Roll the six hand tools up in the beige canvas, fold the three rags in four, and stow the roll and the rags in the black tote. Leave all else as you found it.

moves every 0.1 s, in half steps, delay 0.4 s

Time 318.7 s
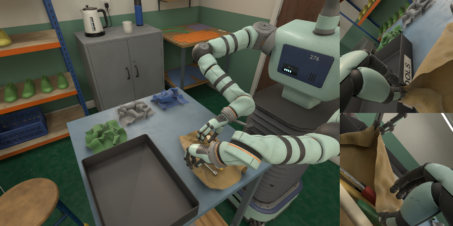C537 R530630378456587478422451461034t513516604i518562605m503562605e533571455 L514618341486598510583517446000t511466605i518461605m504460606e608590341

hold
hold
Rt500500501i500499500m500499500
R500496500t500504500i500495500m500495500
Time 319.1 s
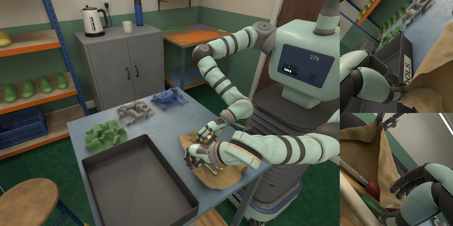C537 R529633378455587478423450461033t513517604i518562605m503562605e533573455 L514618341486598510583517446000t511466605i518461605m504460606e608590341

R499496497t500505500
R499496497t500505500i500495500m500495500
R498496499t500505500i500495500m500495500
Rt500504500i500495500m500495500
R500496500t500504500i500495500m500495500
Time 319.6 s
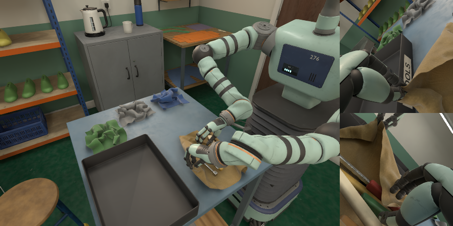C537 R529633378455587478423450461031t513518605i518561605m503561605e533573455 L514618341486598510583517446000t511466605i518461605m504460606e608590341

Rt500505500i500495500m500495500
Rt500505500i500495500m500495500
Rt500505500i500495500m500495500
Rt500505500i500495500m500495500
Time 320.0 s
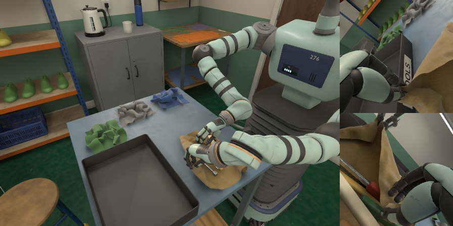C537 R528633378455587478423450461018t513524605i518554605m503554605e533573455 L514618340486598510583517446000t511466605i518461605m504460606e608590341

Rt500505500i500494500m500494500
Rt500505500i500494500m500494500
Rt500505500i500494499m500494500
Rt500506499i500494498m500494499
